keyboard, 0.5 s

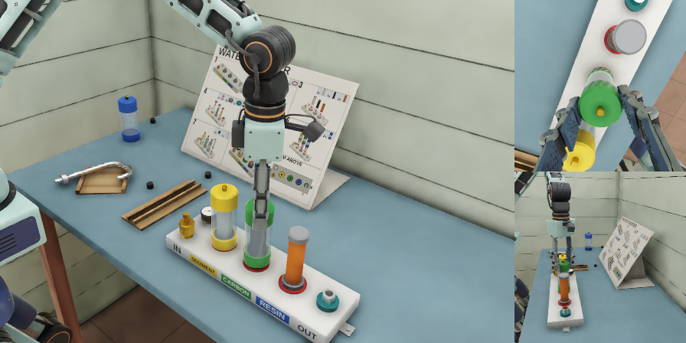R 25 469 644, 1 100 0, 0 0 -100, 50. Base. Camera 1471, 2 52 85, 100 -4 0

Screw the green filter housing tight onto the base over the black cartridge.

> a1 e56 x9
